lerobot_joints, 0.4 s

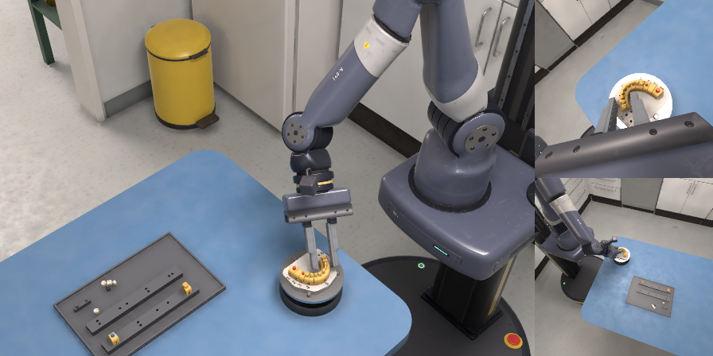R joints 23 27 117 -117 -51 -132, 420 14 74, 34 61 -72, 87 -49 -1, 24. Torso joints 513. Base. Camera 985 540 1061, -45 -54 -72, -77 64 0
{"j1.pos": 23.2, "j2.pos": 27.2, "j3.pos": 117.5, "j4.pos": -117.4, "j5.pos": -51.2, "j6.pos": -131.9, "grip.pos": 22, "t1.pos": 513.2, "forward.pos": 0.0, "left.pos": 0.0, "turn_left.pos": 0.0}

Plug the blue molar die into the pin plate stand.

{"j1.pos": 23.0, "j2.pos": 23.0, "j3.pos": 116.5, "j4.pos": -120.6, "j5.pos": -53.3, "j6.pos": -125.9, "grip.pos": 22, "t1.pos": 513.2, "forward.pos": 0.2, "left.pos": -0.1, "turn_left.pos": 0.0}
